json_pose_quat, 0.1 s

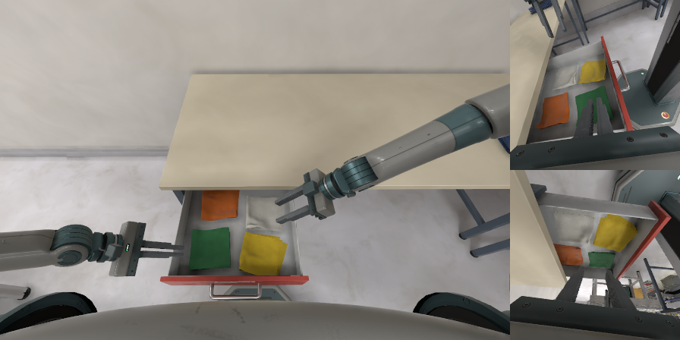R 399 -79 894, -4 66 -75, -100 0 6, 51. L 291 233 842, 13 -68 -72, -98 0 -18, 8. Base. Head 0 55. Camera 126 1 1510, 57 0 -82, 0 -100 0
{"right": {"position": [0.399, -0.079, 0.894], "rotation": [0.232, -0.654, 0.668, 0.270], "gripper": 0.051}, "left": {"position": [0.291, 0.233, 0.842], "rotation": [0.199, 0.632, -0.679, 0.315], "gripper": 0.008}, "base": [0.000, 0.000, 0.000], "head": [0.001, 0.959]}

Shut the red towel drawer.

{"right": {"position": [0.397, -0.099, 0.904], "rotation": [0.230, -0.657, 0.669, 0.261], "gripper": 0.054}, "left": {"position": [0.268, 0.224, 0.842], "rotation": [0.176, 0.621, -0.686, 0.337], "gripper": 0.009}}
